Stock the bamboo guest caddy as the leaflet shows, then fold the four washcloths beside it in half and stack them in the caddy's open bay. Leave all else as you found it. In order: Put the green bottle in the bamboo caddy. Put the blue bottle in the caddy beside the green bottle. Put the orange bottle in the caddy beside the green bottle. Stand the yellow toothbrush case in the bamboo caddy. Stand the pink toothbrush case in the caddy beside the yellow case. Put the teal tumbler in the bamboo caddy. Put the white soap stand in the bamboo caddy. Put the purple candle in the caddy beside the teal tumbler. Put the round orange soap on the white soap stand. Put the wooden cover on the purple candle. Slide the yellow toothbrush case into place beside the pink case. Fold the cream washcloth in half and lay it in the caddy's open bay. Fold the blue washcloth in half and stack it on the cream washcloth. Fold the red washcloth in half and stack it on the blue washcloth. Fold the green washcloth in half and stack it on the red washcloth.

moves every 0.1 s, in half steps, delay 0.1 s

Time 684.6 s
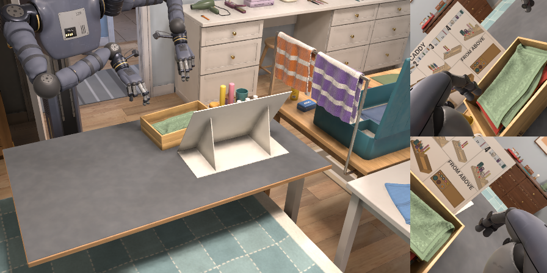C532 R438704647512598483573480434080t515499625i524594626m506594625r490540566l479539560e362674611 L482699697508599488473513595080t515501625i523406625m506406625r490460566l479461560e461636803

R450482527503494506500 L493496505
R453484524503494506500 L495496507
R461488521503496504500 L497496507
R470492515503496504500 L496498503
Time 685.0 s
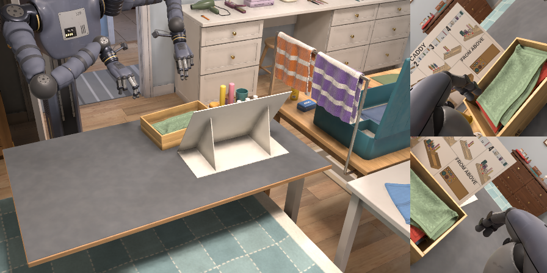C532 R427700653509599487577485438080t515499625i524594626m506594625r490540566l479539560e360674609 L481698699508599488473513595080t515501625i523406625m506406625r490460566l479461560e460635805

R480494512 L496498501
R491496506
hold
hold
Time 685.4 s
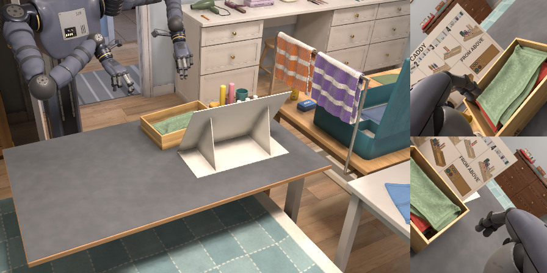C532 R422699656508599488578486439080t515499625i524594626m506594625r490540566l479539560e359675609 L480698699508599488473513595080t515501625i523406625m506406625r490460566l479461560e460635805

hold
hold
hold
hold
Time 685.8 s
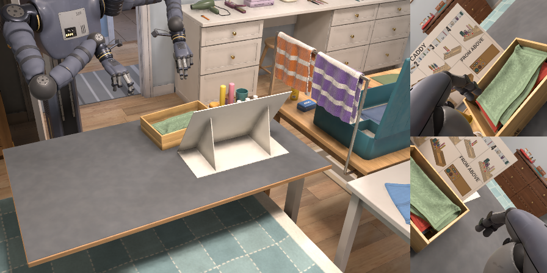C532 R422699656508599488578486439080t515499625i524594626m506594625r490540566l479539560e359675609 L480698699508599488473513595080t515501625i523406625m506406625r490460566l479461560e460635805

hold
hold
hold
hold
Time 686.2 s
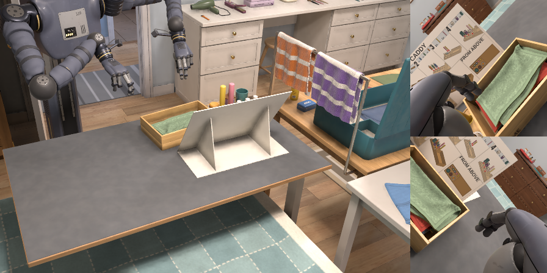C532 R422699656508599488578486439080t515499625i524594626m506594625r490540566l479539560e359675609 L480698699508599488473513595080t515501625i523406625m506406625r490460566l479461560e460635805

done
